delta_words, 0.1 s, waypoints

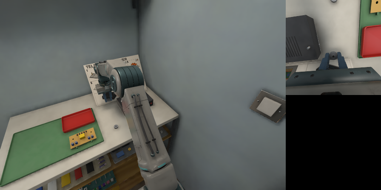R -230 542 661, 0 100 0, -88 0 -47, 24. Base. Camera 1484, 0 61 79, 100 0 0

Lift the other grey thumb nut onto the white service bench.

R left 7 down 66 near 2 cw 3 close 5 B500500500
